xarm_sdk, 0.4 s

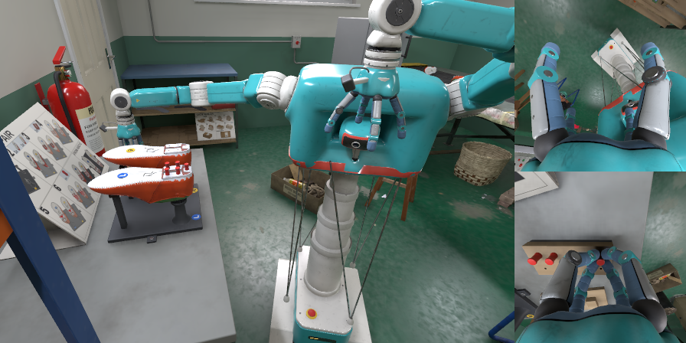R 26 -821 37, 0 1 -100, -86 52 0, 9, tips 0 -11 124, 11 0 124, 0 12 123, -11 0 124. L 350 -56 326, 0 0 -100, 0 -100 0, 126, tips 0 73 123, 73 0 123, 0 -73 123, -73 0 123. Base. Camera 911 -198 535, -85 -12 -51, -16 99 2
right.set_servo_cartesian([25.5, -821.1, 37.0, 179.8, 0.3, -121.2])
right.set_gripper_position(60)
right.move_thumb(0.0, -10.6, 123.7)
right.move_index(11.4, 0.0, 123.7)
right.move_middle(0.0, 11.7, 123.4)
right.move_ring(-11.2, 0.0, 123.5)
left.set_servo_cartesian([350.3, -55.8, 326.3, 180.0, 0.1, 0.0])
left.set_gripper_position(850)
left.move_thumb(0.0, 72.7, 123.1)
left.move_index(72.8, 0.0, 123.1)
left.move_middle(0.0, -72.8, 123.1)
left.move_ring(-72.8, 0.0, 123.1)
base.move(0.0, 0.0, 0.0)

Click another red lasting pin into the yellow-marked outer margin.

right.set_servo_cartesian([25.3, -821.4, 37.6, 179.8, 0.3, -121.2])
right.set_gripper_position(0)
right.move_thumb(0.0, 4.7, 114.7)
right.move_index(-9.9, 0.0, 109.9)
right.move_middle(0.0, -8.9, 110.5)
right.move_ring(9.6, 0.0, 110.6)
left.set_servo_cartesian([350.4, -55.7, 326.3, 180.0, 0.0, 0.0])
